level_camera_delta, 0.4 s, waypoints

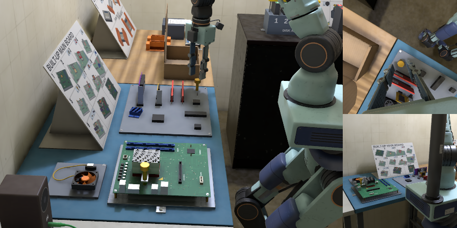R 118 651 1528, -1 100 1, 69 1 -72, 40. Base. Camera 727, 2 48 88, 100 -3 0

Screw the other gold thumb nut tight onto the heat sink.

R502518498500501500500 B500500500
